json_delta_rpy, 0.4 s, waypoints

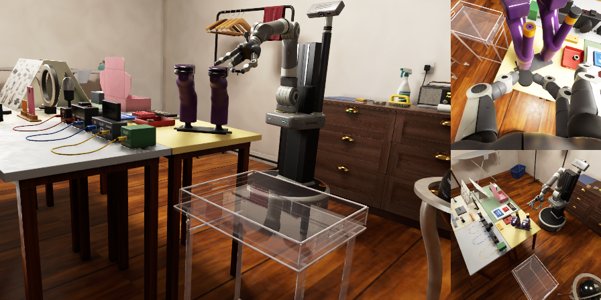R 659 242 1001, 68 27 -68, 39 -92 3, 26, tips 0 -26 174, 30 106 172, 0 23 177, -30 94 176. Base. Camera 1716 1571 1017, -59 -77 -23, -80 59 6

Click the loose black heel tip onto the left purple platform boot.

{"arm": {"position": {"x": 83.2, "y": 34.4, "z": 44.4}, "rotation": {"roll": 0.6, "pitch": -0.5, "yaw": -2.8}, "grip": 0.07, "thumb": {"thumb_x": 0.0, "thumb_y": 32.1, "thumb_z": -15.1}, "index": {"index_x": 0.0, "index_y": 3.3, "index_z": -2.5}, "middle": {"middle_x": 0.0, "middle_y": -47.4, "middle_z": -27.3}, "ring": {"ring_x": 0.0, "ring_y": -0.1, "ring_z": 0.1}}}
